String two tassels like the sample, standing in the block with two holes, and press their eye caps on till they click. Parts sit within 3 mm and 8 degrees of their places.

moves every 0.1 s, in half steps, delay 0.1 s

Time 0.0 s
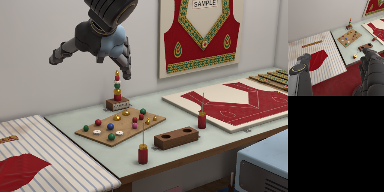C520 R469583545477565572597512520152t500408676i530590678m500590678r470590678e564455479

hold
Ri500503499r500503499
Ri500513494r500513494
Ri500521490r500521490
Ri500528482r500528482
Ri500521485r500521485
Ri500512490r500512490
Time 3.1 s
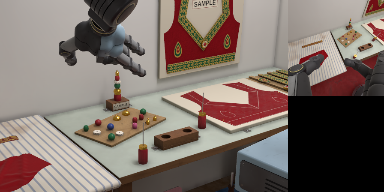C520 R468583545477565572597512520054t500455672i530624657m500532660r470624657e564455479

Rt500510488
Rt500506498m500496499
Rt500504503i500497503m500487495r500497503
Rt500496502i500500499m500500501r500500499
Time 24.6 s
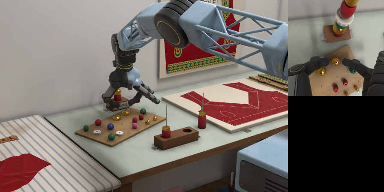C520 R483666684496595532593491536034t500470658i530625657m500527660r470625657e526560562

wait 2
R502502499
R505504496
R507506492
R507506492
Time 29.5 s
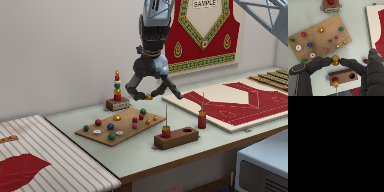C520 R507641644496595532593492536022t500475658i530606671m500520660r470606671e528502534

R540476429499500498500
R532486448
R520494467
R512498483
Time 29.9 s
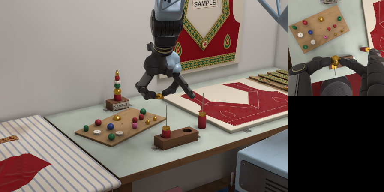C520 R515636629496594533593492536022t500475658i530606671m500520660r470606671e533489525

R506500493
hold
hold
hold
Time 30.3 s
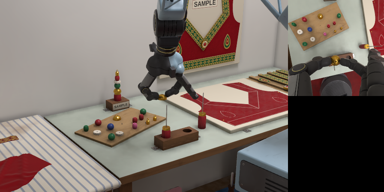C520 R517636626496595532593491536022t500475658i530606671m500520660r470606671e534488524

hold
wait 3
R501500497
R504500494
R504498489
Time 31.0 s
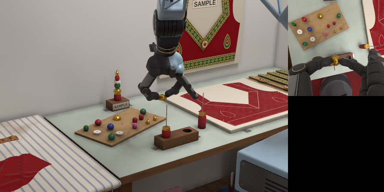C520 R517636626497595532593491536022t500475658i530606671m500520660r470606671e534488524

R504498489
R504500489
R506500489
R506500489
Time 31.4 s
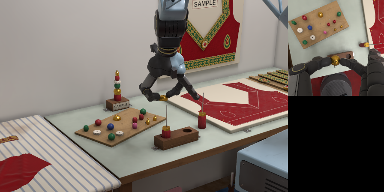C520 R518636624496595532593491536022t500475658i530606671m500520660r470606671e534486523

R504500489
R504500489
R504500489
R506500489
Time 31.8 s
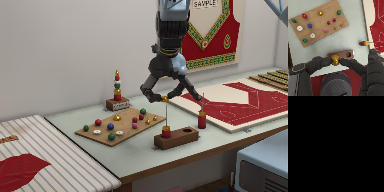C520 R519635621496595532593491536022t500475658i530606671m500520660r470606671e535485522

R504500489
R505500491
R505502491
R504504489
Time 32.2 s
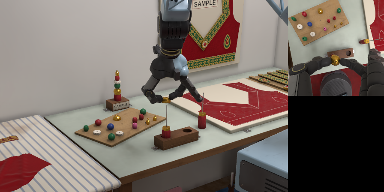C520 R520636620496595532593491536022t500475658i530606671m500520660r470606671e536484521

R504504489
R503504492
R502506495
R501508497
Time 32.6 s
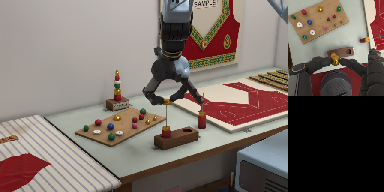C520 R520636618496595532593491536022t500475658i530606671m500520660r470606671e536483521

R500508500
R500508500
R500508500
R500508500
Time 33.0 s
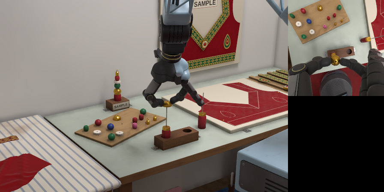C520 R520638617496595532593491536022t500475658i530606671m500520660r470606671e536484522

hold
hold
hold
R502514499
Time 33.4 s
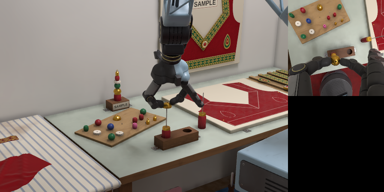C520 R520639617496595532593491536022t500475658i530606671m500520660r470606671e536485522

R501532502
R501544502
R500544500
R501544497
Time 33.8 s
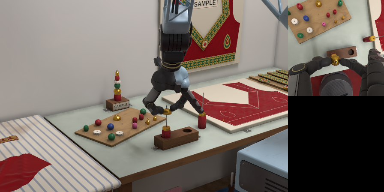C520 R520646618497595532593491536022t500475658i530606671m500520660r470606671e535488526

R499544498t500504498i500501499m500494497r500501499
R500542500t500501499m500498499
R500534500t500499500i500501500m500501500r500501500
R502520499i500502499r500502499
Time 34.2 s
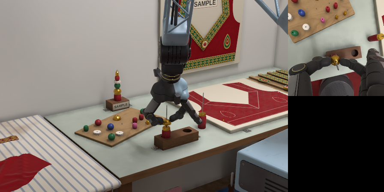C520 R521656618497595532593491536022t500474658i530604673m500520660r470604673e534494532

R500508500t500498500m500502500
Rt500497500i500507495m500504500r500507495
Ri500509493m500505500r500509493
hold
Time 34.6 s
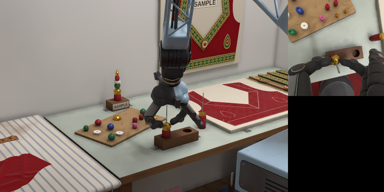C520 R520657618496595532593491536028t500472658i530610669m500524660r470610669e534494533

Ri500511491r500511491
R499498503i500511491r500511491
R494490520
R487482543i500506495r500506495
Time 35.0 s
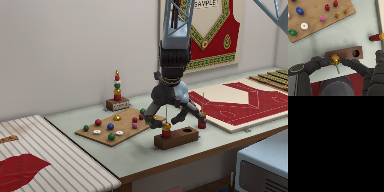C520 R520657618496595532593491536031t500471658i530620660m500526661r470620660e534494533

R477484572503500501500t500501500
R471494592509498500500
R467502603516498502500
R467508603525496502500
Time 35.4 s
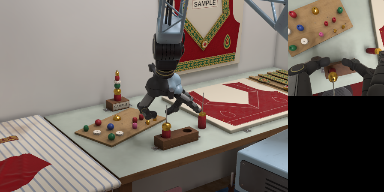C520 R514654637496593537593490536030t500472658i530624657m500526661r470624657e530502537

R469512602532496503500
R468516600535496504500
R468520600536496506500
R468522600536496506500
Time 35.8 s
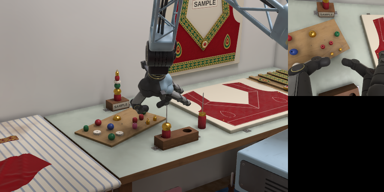C520 R508657656493584554592484536030t500472658i530624657m500526661r470624657e528510542

R471526596533496505500
R471528587528496505500
R478524569519498503500
R486516548510498502500
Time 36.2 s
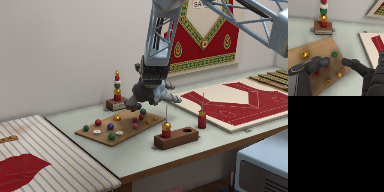C520 R502662676489571569591479535030t500472658i530624657m500526661r470624657e528525552

R492508526
R497504512
hold
hold
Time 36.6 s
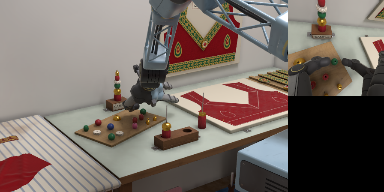C520 R500664681489570571591479535030t500472658i530624657m500526661r470624657e527531555

hold
hold
R500500500
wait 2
R502514505
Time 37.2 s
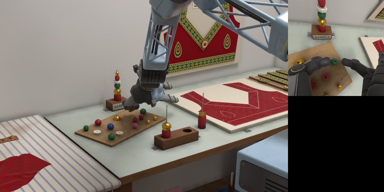C520 R500664681488569571591479535030t500472658i530624657m500526661r470624657e528531555

R505528511
R504536509
R502530504
R500516500
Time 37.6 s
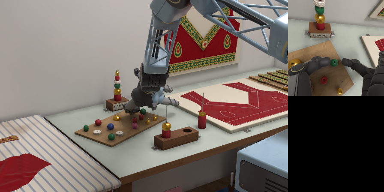C520 R501668683489570571591479535030t500472658i530624657m500526661r470624657e528535557

R501506502
hold
Rt500501500m500498500
Rt500505500m500494500
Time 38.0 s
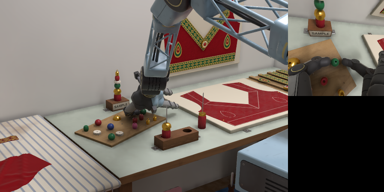C520 R501670683488570571591479535030t500472658i530624657m500526661r470624657e529537558

hold
Rm500494500
Rt500503500m500494500
Rt500498500m500494500
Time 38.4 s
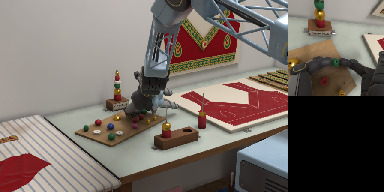C520 R501670683488570571591480535020t500476658i530624657m500520661r470624657e529537558

Rt500499499m500498499
Rt500502498i500497503m500495497r500497503
Rt500506497i500493506m500492495r500493506
Rm500493496
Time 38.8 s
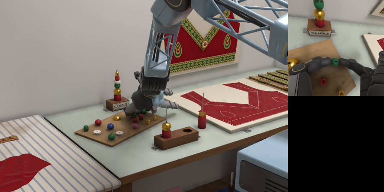C520 R501671683488570571591479535019t500475657i530624658m500517660r470624658e528537558

Rt500505499i500492506m500495498r500492506
R500496500t500503500i500492506m500496499r500492506
R500490500i500492506r500492506
R500478500t500503499i500492505r500492505
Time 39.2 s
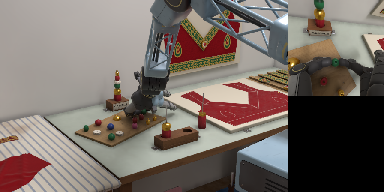C520 R501670683488570571591479535017t500477658i530614665m500517660r470614665e528536558

R501470497t500504499i500492505m500496498r500492505
R505462482
R511458462i500493504r500493504
R516448438
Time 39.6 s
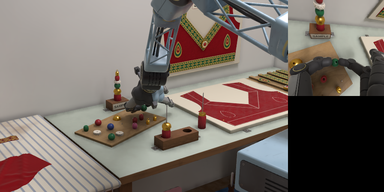C520 R502664680488569571591479535016t500477658i530606671m500516660r470606671e530528555

R522440422t500504498i500495503m500494498r500495503
R526438412t500505498i500495502m500493497r500495502
R527442409i500495502m500492496r500495502e511412447
R526444407t500506497i500496502m500491496r500496502e509418443
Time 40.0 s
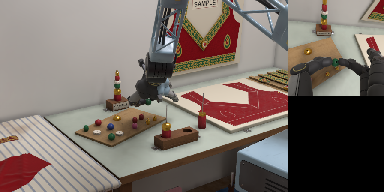C520 R506653666488569571591479535016t500478658i530600674m500517660r470600674e533513549

R525446405i500497501m500490495r500497501e513420441
R529450404500502500500t500507496i500498501m500489495r500498501e518424443
R529454404t500508496
R527460404
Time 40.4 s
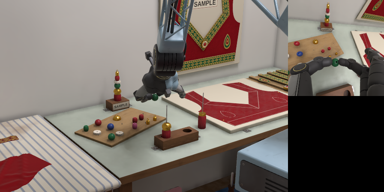C520 R512642646488569572591479535015t500478658i530595676m500516660r470595676e537496538

R527468409
R522480427
R515490450
R507498473
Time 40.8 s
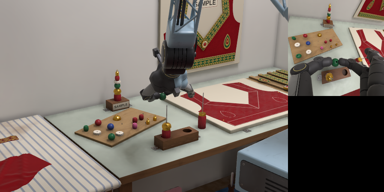C520 R517635628488569572591480535015t500478658i530595676m500517660r470595676e541484528

R503502488t500506497i500499500m500490495r500499500
R501500497t500504498m500493497
Ri500501500m500494498r500501500
Ri500504499r500504499
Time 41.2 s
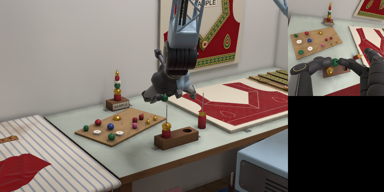C520 R518634624488569572591479535015t500478658i530594676m500517660r470594676e542483526

Ri500504498r500504498
Ri500503498r500503498
hold
hold
R501500497
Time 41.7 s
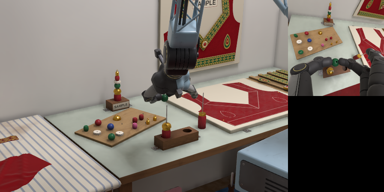C520 R518634624488569571591479535015t500478658i530599674m500517661r470599674e542483526

R504500494
R504500489
R504500489
R504500489
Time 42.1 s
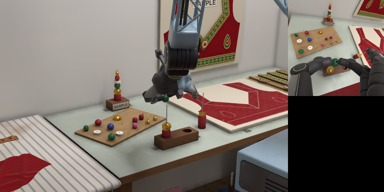C520 R519634623488569571591479535015t500478658i530599674m500517661r470599674e542482526

R504500489
R504500489
R504500489
R504502489
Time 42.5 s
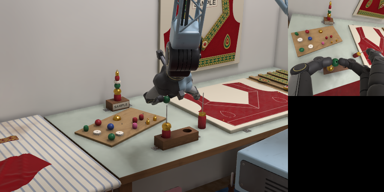C520 R519634620488569572591479535015t500478658i530599674m500517661r470599674e542482525

R504506489
R503508492
R501508497
R500506500
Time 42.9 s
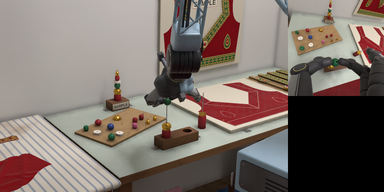C520 R520636618488569571591479535015t500478658i530599674m500517661r470599674e542482525

R501506502
R500506500
R500508500
R500508500
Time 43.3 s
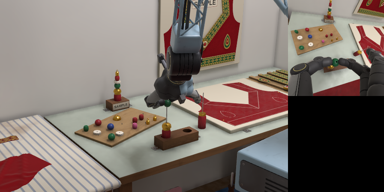C520 R520637619488569571591479535015t500478658i530599674m500517661r470599674e542483526

hold
hold
hold
R500516500
R500534500
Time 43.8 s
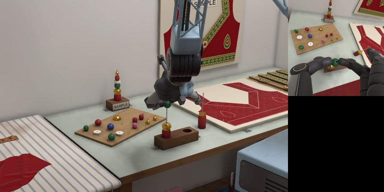C520 R520638619488569572591479535015t500478658i530599674m500517661r470599674e541484527

R500548500
R500548500t500503499i500501500m500496498r500501500e478538525
R502546499t500501499m500498499
R500538500t500499500i500499500m500501500r500499500
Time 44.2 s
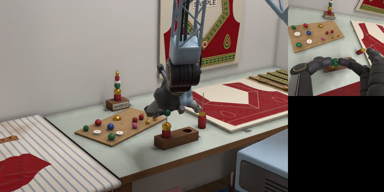C520 R520646619489569571591479535015t500478658i530599674m500516661r470599674e538490532

R500522500i500499500r500499500
R502510499t500499500m500502500
Rt500498500m500501500
Rt500496500m500503500
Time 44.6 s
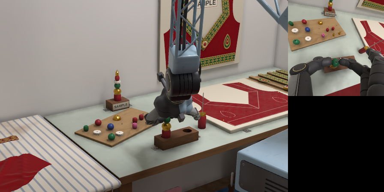C520 R520652618489569571591479535019t500476658i530599674m500519661r470599674e536494535

Rt500494500i500509496m500506499r500509496
Ri500517490m500506499r500517490
Rt500498500i500519488m500503499r500519488
R499496503t500501500i500515489r500515489
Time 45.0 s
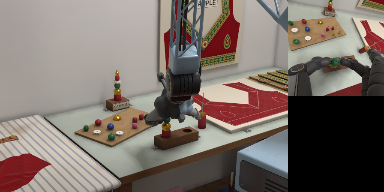C520 R520652619488569571591479535029t500472658i530610668m500524660r470610668e536494535

R493476510497500499500t500501500i500511492m500501500r500511492
R486456517491502500500i500507495r500507495
R467448528484506498500i500504497r500504497
R448452536479508496500
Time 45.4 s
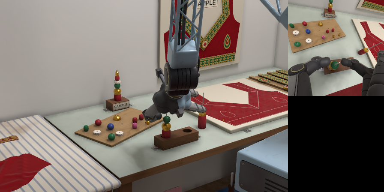C520 R518646621489572569592480534029t500472658i530624658m500525660r470624658e537489530

R434474534477506497500
R431498527478506499500
R434514523478506499500
R422526522475508498500e400584457
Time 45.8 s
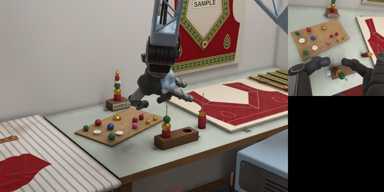C520 R507642627493581558593484533029t500472658i530625657m500525660r470625657e527492521

R416538523472510497500e407600478
R414550523472510495500
R413556522472508497500
R413556517480504500500
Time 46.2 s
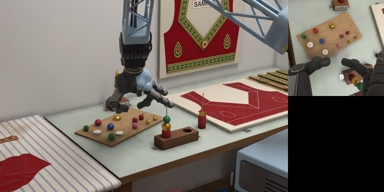C520 R490650632498591541595489529029t500472658i530624657m500525660r470624657e508512516

R414554519489502500500
R416548518
R418542517
R432528515
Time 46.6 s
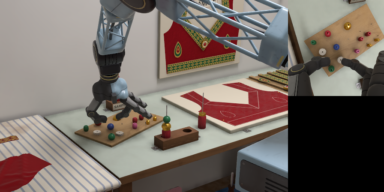C520 R469662636500595532596490528029t500472658i530624657m500525660r470624657e499536521

R451514513
R473504508
R487500506
hold
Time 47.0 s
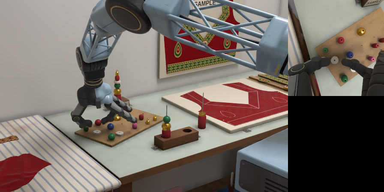C520 R460665638500595532596490528029t500472658i530624657m500525660r470624657e498542522

hold
hold
hold
hold
R506514493
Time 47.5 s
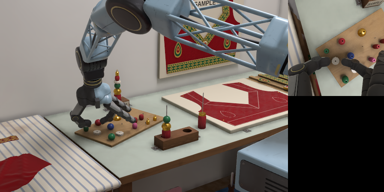C520 R460665638500595532596491528029t500472658i530624657m500525660r470624657e498542522

R508526490
R508534490
R504530494
R503518497
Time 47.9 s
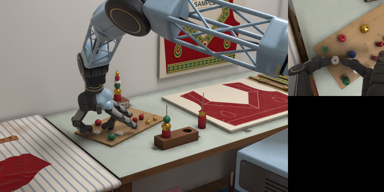C520 R461670636500595532596491528029t500472658i530624657m500525660r470624657e498543522

hold
hold
Rt500502500m500498500
Rt500505500m500495500
hold
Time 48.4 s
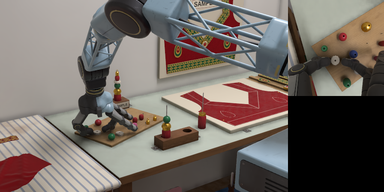C520 R461672636500595532596491528026t500474658i530624657m500524660r470624657e497544522

Rt500504500m500495500
Rt500503500m500495500
Rt500503500m500495500
Rt500499500m500499500
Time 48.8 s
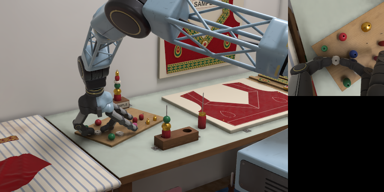C520 R461672636500595532596491528019t500477658i530624657m500519661r470624657e497544522

Rt500500499i500499501m500496498r500499501
Rt500502498i500495504m500494496r500495504
R500498500t500502498i500493506m500496497r500493506
R503490501t500504498i500493506m500494497r500493506
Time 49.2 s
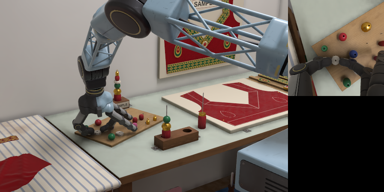C520 R461672636500595532596491528018t500477658i530620661m500518660r470620661e497544522

R514474498i500492506r500492506
R530458493500498500500t500505498i500492506m500493497r500492506
R552442488500496500500t500503499m500496499
R572434485500494500500i500496503m500497499r500496503
